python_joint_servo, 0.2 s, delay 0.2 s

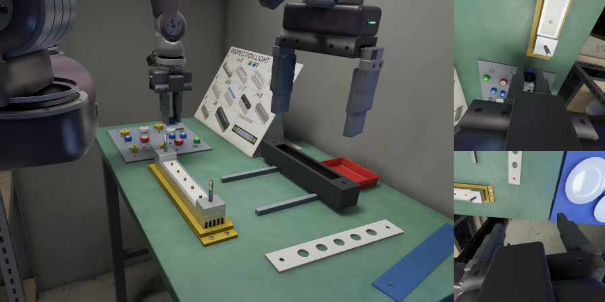R joints 25 11 14 111 0 44 -42, 369 -332 288, 0 1 -100, 28 -96 -1, 94. L joints -4 25 26 119 -2 10 -82, 356 169 132, 0 1 -100, -100 -3 0, 21. Torso joints 831. Base. Camera 81 -643 405, 44 81 -39, 89 -46 5
right.servo_j([0.439, 0.185, 0.249, 1.945, 0.006, 0.765, -0.730])
right.gripper.move(0.094)
left.servo_j([-0.073, 0.433, 0.457, 2.069, -0.042, 0.181, -1.428])
left.gripper.move(0.021)
torso.move(0.831)
base.move(0.000, 0.000, 0.000)

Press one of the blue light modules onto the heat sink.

right.servo_j([0.440, 0.185, 0.249, 1.945, 0.007, 0.765, -0.732])
left.servo_j([-0.405, 0.456, 0.442, 2.030, 0.018, 0.214, -1.156])
left.gripper.move(0.000)
